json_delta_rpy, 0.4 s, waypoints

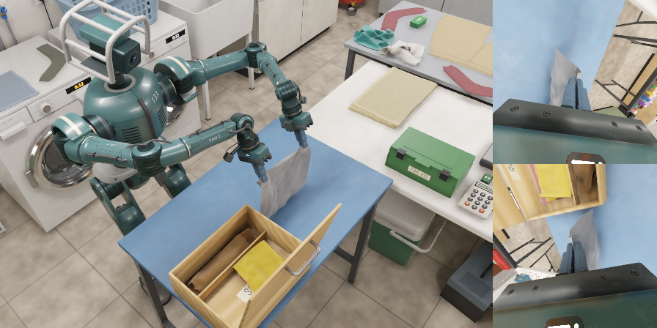R 520 145 1030, 40 0 -92, -92 1 -40, 2. L 522 365 1025, 41 -1 -91, 91 0 41, 2. Base. Camera 1146 -585 2084, -48 50 -72, 75 66 -4

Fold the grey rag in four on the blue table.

{"right": {"position": {"x": -10.7, "y": -0.1, "z": -8.7}, "rotation": {"roll": 0.0, "pitch": -0.1, "yaw": 0.0}, "grip": 0.01}, "left": {"position": {"x": -9.7, "y": 0.2, "z": -7.7}, "rotation": {"roll": 0.4, "pitch": -1.1, "yaw": 0.2}, "grip": 0.00}}
